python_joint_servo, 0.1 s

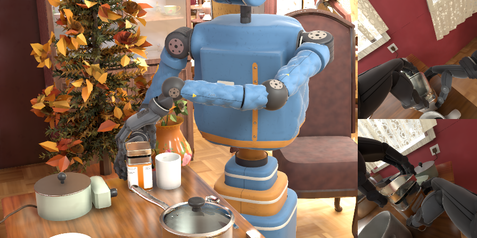R joints 4 29 -15 119 2 -38 100, 551 -207 799, 57 70 -44, 77 -64 0, 69, tips 16 5 124, 28 91 125, 6 89 125, -16 87 121. L joints 81 -9 -69 60 67 -61 8, 558 -197 878, -13 -12 -98, -53 85 -3, 75, tips 17 -2 124, 28 -93 125, 6 -94 124, -17 -92 121. Torso joints 272. Camera 1932 569 1458, -87 -40 -30, -41 91 -3
right.servo_j([0.070, 0.508, -0.268, 2.076, 0.030, -0.655, 1.748])
right.gripper.move(0.069)
right.move_thumb(0.016, 0.005, 0.124)
right.move_index(0.028, 0.091, 0.125)
right.move_middle(0.006, 0.089, 0.125)
right.move_ring(-0.016, 0.087, 0.121)
left.servo_j([1.410, -0.149, -1.209, 1.056, 1.178, -1.058, 0.134])
left.gripper.move(0.075)
left.move_thumb(0.017, -0.002, 0.124)
left.move_index(0.028, -0.093, 0.125)
left.move_middle(0.006, -0.094, 0.124)
left.move_ring(-0.017, -0.092, 0.121)
torso.move(0.272)

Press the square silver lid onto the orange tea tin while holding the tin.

right.servo_j([0.071, 0.509, -0.268, 2.076, 0.031, -0.654, 1.748])
right.gripper.move(0.054)
right.move_thumb(0.019, 0.045, 0.117)
right.move_index(0.026, 0.066, 0.123)
right.move_middle(0.006, 0.073, 0.122)
right.move_ring(-0.016, 0.084, 0.121)
left.servo_j([1.415, -0.142, -1.257, 1.044, 1.207, -1.016, 0.134])
left.gripper.move(0.060)
left.move_thumb(0.020, -0.047, 0.116)
left.move_index(0.026, -0.067, 0.124)
left.move_middle(0.006, -0.080, 0.123)
left.move_ring(-0.017, -0.086, 0.121)
